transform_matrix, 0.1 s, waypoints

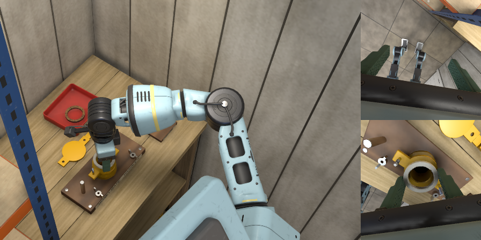R 507 -477 928, 1 0 -100, 47 -88 0, 61. L 430 -40 1075, 0 0 -100, 0 -100 0, 110. Base. Camera 238 244 2231, 5 -57 -82, -97 -21 8
right matrix: 0.881 0.473 0.005 0.507 0.473 -0.881 0.003 -0.477 0.006 -0.001 -1.000 0.928; gripper: 0.061
left matrix: 1.000 0.000 0.001 0.430 0.000 -1.000 0.000 -0.040 0.001 0.000 -1.000 1.075; gripper: 0.110
base: 0.000 0.000 0.000

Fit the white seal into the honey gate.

right matrix: 0.883 0.469 0.008 0.508 0.469 -0.883 0.004 -0.477 0.009 0.000 -1.000 0.918; gripper: 0.051
base: 0.000 0.000 0.001
